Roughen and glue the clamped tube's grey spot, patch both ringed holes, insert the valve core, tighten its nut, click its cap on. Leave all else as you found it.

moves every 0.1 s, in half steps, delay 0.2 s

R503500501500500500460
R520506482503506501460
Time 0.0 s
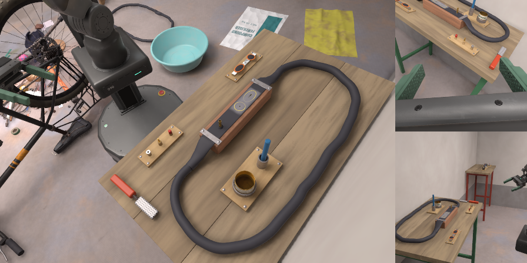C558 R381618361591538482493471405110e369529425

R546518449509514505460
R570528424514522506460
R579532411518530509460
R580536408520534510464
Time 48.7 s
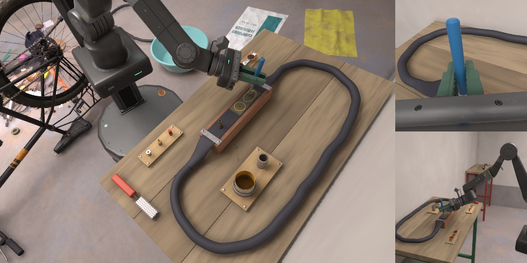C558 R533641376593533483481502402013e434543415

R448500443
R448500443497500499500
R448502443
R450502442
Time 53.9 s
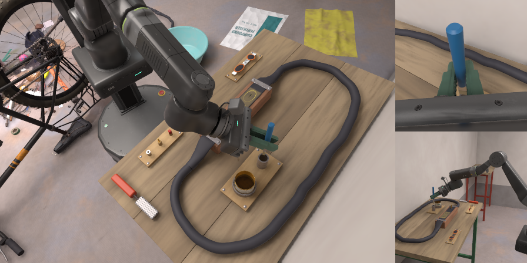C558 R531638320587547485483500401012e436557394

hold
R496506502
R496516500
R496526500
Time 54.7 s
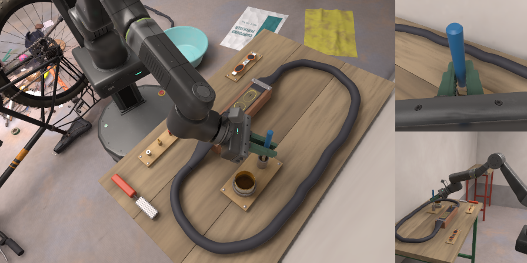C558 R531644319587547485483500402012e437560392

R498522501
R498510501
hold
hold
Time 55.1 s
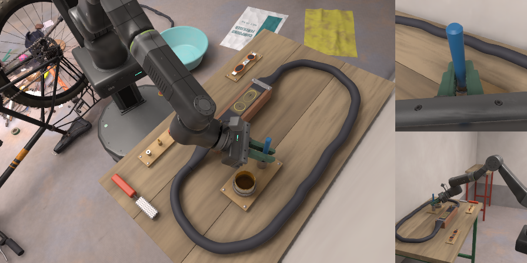C558 R531652319587547485483500402012e439564389

hold
R499498503500500500533
hold
hold
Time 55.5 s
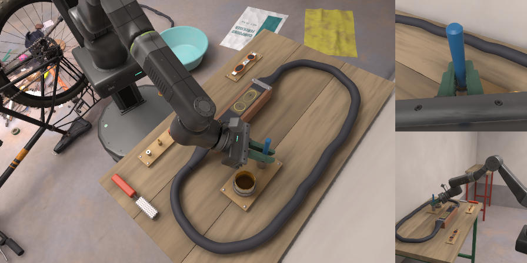C558 R531652319587547485483500402012e439564389

R498498501
hold
hold
R488488503
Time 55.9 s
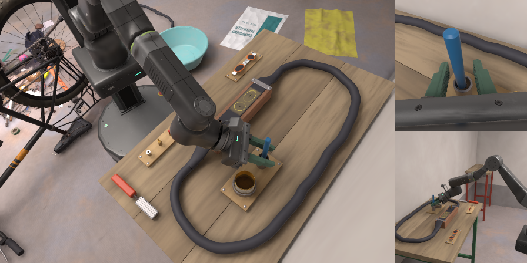C558 R531652319587547485483500402045e439564389

R471472505
R456460510500498500500
R452458516498496501500
R458462542499488503500
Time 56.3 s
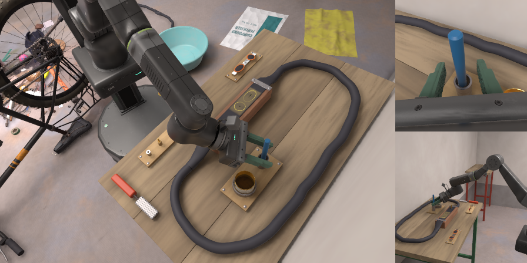C558 R528650320587547485483500402045e437561390

R464472582498478505500
R470482610497470508500
R477490622497462508500
R481498627498458510500
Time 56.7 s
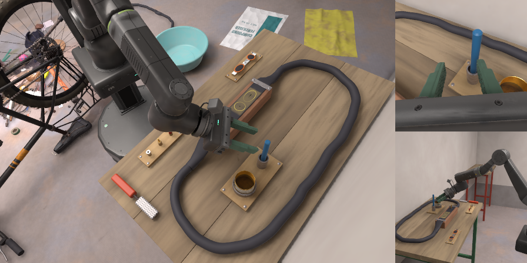C558 R519642329587549492491498400045e430552396

R484502628497454512500
R484504628497452512500
R484506629496452511500
R486508629496452511500
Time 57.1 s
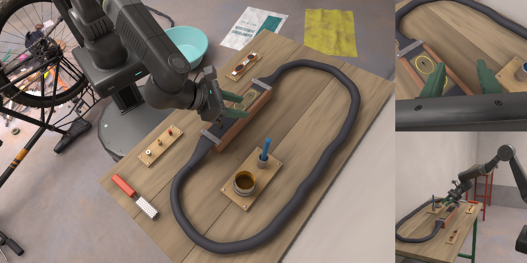C558 R515641355582555515521496402045e428545405

R488512628497452512500
R489518625497456512500
R492526622498460510500
R497532606499466507500
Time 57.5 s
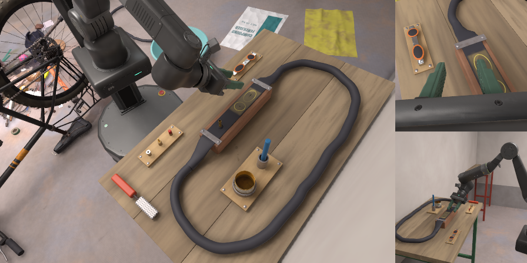C558 R512643382567562540553497415045e430542413

R505540580498474505500
R506534550500484504500
R502516523
R498500505500498500500
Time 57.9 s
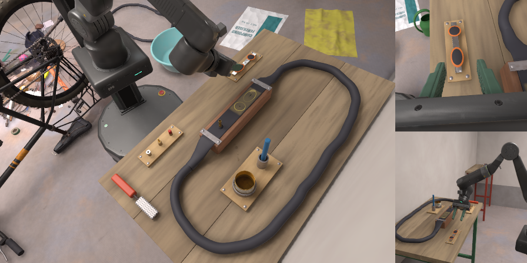C558 R512650405552567554572499431045e436542419

hold
hold
hold
hold
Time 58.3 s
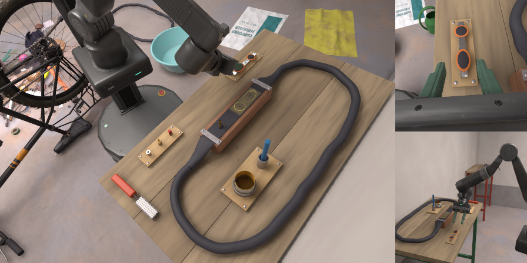C558 R512652407549567556575500433045e438543419

R512522512
R525542524500502500500
R526544525
R518530520
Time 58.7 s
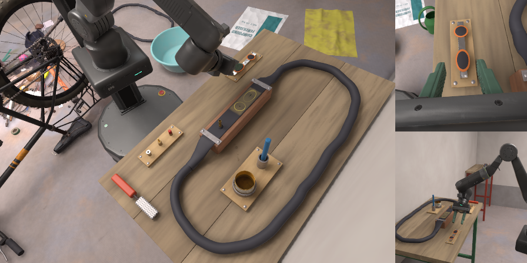C558 R513654408549567555575500433045e439544419

R512520516499500498500
R509514514
hold
hold
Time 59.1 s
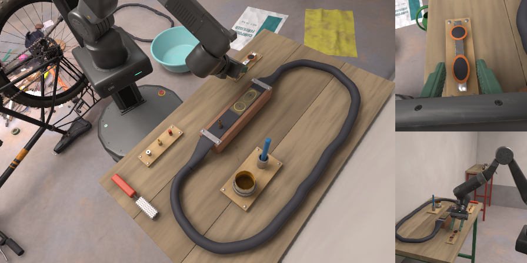C558 R518662413550567555574500433045e445548419

hold
R498498501500500500479
hold
hold
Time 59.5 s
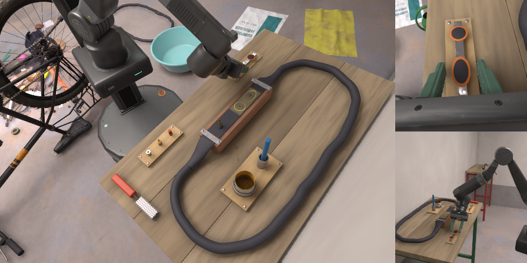C558 R519663414550567555574500433045e446549419

hold
hold
hold
R498488501
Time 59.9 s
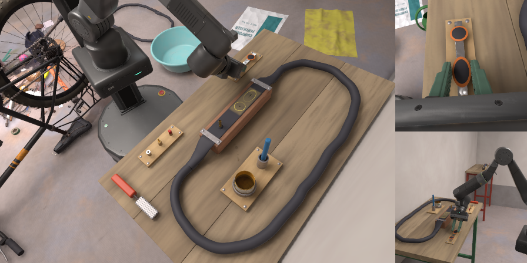C558 R519663414550567555574500433027e446549419

R497470499
R499448489
R500434473
R503432450
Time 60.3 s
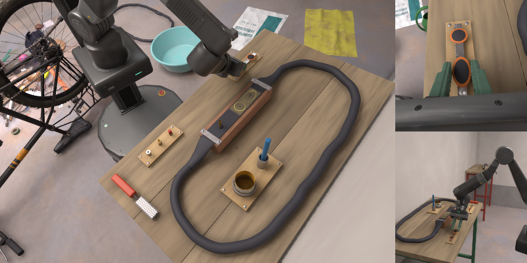C558 R519660413550567555574500433027e445547420

R507444426
R509462412
R508476405
R509488403
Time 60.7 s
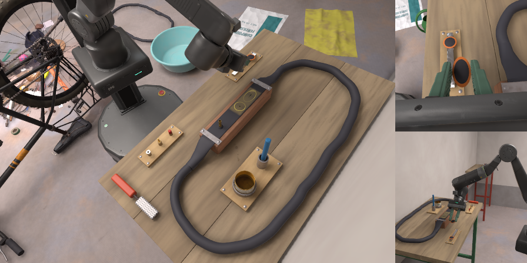C558 R520647403550567555574500433027e440545419

R509500403
R507514417
R504526443
R501530469
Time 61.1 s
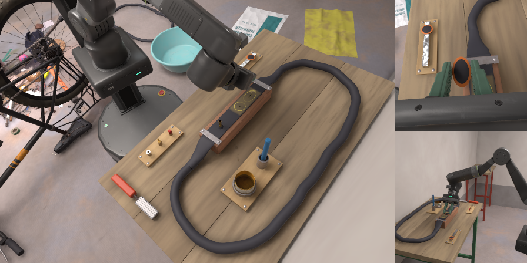C558 R522644382550567555574500433027e442551408

R499528489
R499520498
R498514501
R498506501
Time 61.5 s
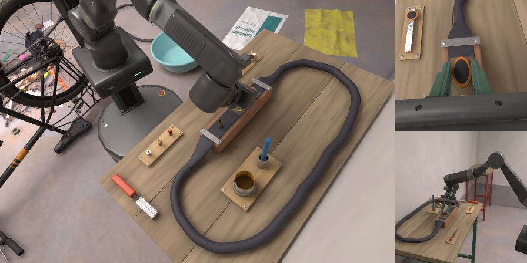C558 R523650374550567555574500433027e445557402

hold
hold
hold
hold
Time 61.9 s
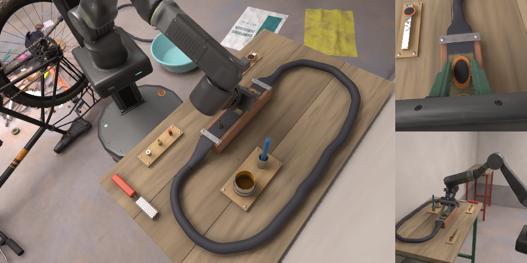C558 R523652374550567555574500433027e445558401

hold
R499498503500500500518
hold
hold
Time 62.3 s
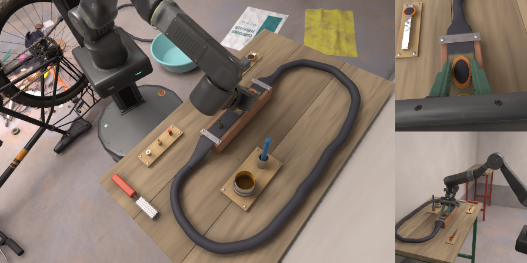C558 R523652374550567555574500433027e445558401

hold
hold
hold
hold
